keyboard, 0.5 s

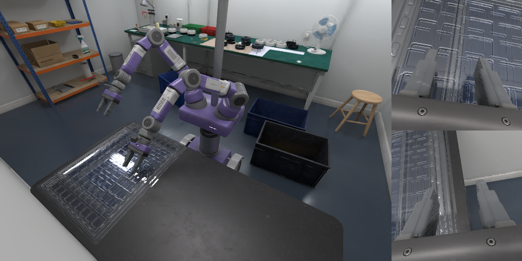R -507 583 843, -43 61 -67, -84 0 54, 50. L -303 692 550, -42 61 -67, -85 0 53, 50. Camera 742, 1 65 76, 100 -1 0

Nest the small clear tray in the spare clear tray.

L> d44 r64 w35
